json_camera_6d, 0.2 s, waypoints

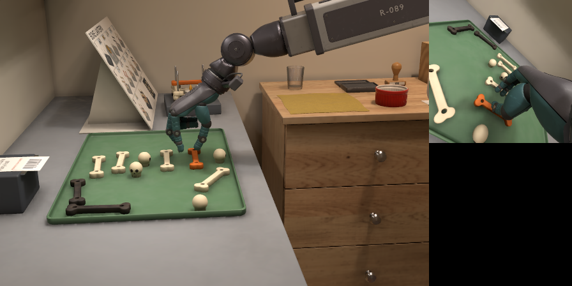R -56 3 1205, 1 95 31, -100 4 -7, 21, tips 15 30 122, 23 66 123, 6 65 123, -9 32 78, -18 32 70. Base. Camera 431, -2 -95 -31
{"arm": {"position": [-0.056, 0.003, 1.205], "rotation": [0.079, 0.308, -0.948, -0.997, 0.038, -0.071], "gripper": 0.021, "thumb": [0.015, 0.030, 0.122], "index": [0.023, 0.066, 0.123], "middle": [0.006, 0.065, 0.123], "ring": [-0.009, 0.032, 0.078], "little": [-0.018, 0.032, 0.070]}, "base": [0.000, 0.000, 0.000]}

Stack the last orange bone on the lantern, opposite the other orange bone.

{"arm": {"position": [-0.047, 0.007, 1.210], "rotation": [0.088, 0.302, -0.949, -0.996, 0.032, -0.082], "gripper": 0.021, "thumb": [0.015, 0.030, 0.122], "index": [0.023, 0.066, 0.123], "middle": [0.006, 0.065, 0.123], "ring": [-0.009, 0.031, 0.078], "little": [-0.018, 0.032, 0.070]}, "base": [0.000, 0.000, 0.000]}
